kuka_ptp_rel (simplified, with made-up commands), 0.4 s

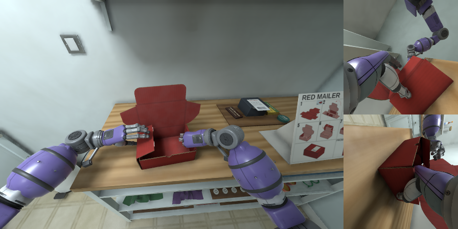R joints 35 25 -14 114 52 -68 -83, 505 -113 30, 68 1 -74, -6 100 -4, 5, tips 13 38 123, 21 57 125, 4 59 123, -13 58 122. L joints 48 46 -34 88 143 -62 -110, 472 103 98, 27 -78 -56, 17 62 -77, 81, tips 15 0 126, 21 -94 127, 4 -99 126, -12 -95 122. Torso joints 453. Base. Head -4 40. Camera 161 -6 488, 76 -5 -64, -7 -100 0

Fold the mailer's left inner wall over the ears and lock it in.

R: GRIP(0.5)
L: PTP_REL {A1 -0.89, A2 0.66, A3 0.41, A4 1.60, A5 -1.94, A6 1.32, A7 -2.09}
L: GRIP(77.9)
L: SET_thumb({thumb_x 0.1, thumb_y -1.1, thumb_z -0.1})
L: SET_index({index_x -0.1, index_y 1.8, index_z -0.1})
L: SET_middle({middle_x 0.0, middle_y 0.9, middle_z 0.0})
L: SET_ring({ring_x 0.1, ring_y 1.9, ring_z 0.0})
